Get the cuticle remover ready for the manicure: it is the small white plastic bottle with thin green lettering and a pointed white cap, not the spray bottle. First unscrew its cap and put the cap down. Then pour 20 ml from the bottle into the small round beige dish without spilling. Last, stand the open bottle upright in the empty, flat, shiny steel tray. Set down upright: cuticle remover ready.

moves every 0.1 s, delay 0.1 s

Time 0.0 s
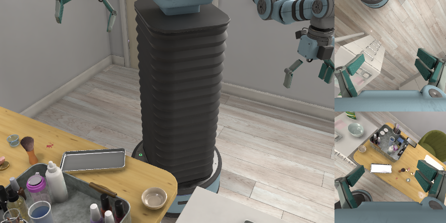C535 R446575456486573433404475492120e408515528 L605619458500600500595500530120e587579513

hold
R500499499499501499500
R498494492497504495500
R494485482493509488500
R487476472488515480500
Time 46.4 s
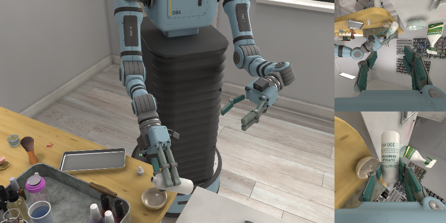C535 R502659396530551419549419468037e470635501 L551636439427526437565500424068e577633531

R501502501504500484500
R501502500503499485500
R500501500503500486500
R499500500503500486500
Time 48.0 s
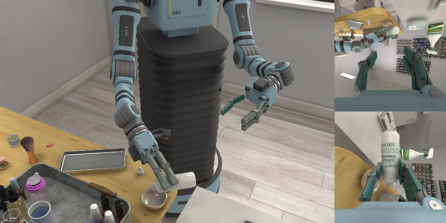C535 R502661397552539424509409459037e462634500 L551636439427526437565500424068e577633531

R500500500501500496500
hold
R499499501500500499500
hold
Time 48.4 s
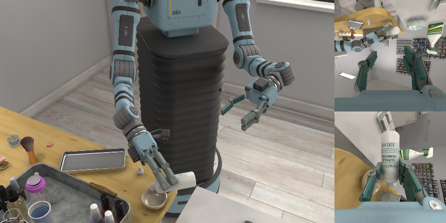C535 R502661396553538424505409458037e462634499 L551636439427526437565500424068e577633531

R500499500
hold
hold
hold
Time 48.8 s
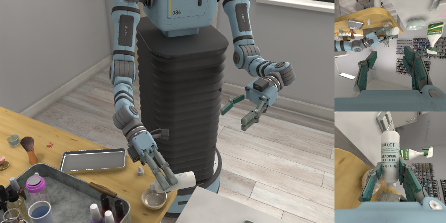C535 R502661396553538424505409458037e462634499 L551636439427526437565500424068e577633531

hold
hold
R500500501500500498500
R500500500501500497500
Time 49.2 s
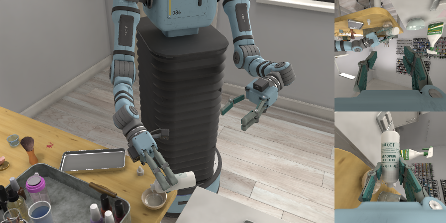C535 R502661397553538424505409458037e462634499 L551636439427526437565500424068e577633531

R500499500
R500499500500500499500
hold
hold
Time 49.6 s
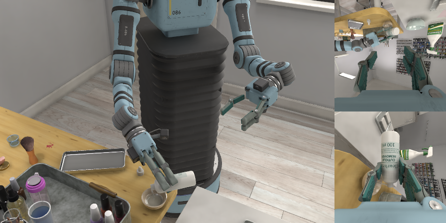C535 R502660396554537425502410457037e462634499 L551636439427526437565500424068e577633531

hold
hold
hold
hold
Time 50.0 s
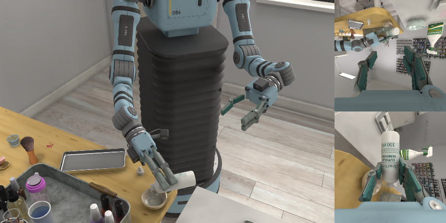C535 R502660396554537425502410457037e462634499 L551636439427526437565500424068e577633531

R500500501500500499500
hold
R500500500500500499500
hold
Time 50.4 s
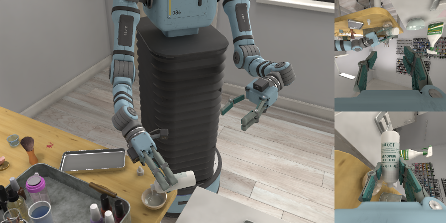C535 R502661397555536425501410457037e462634499 L551636439427526437565500424068e577633531

hold
hold
hold
hold
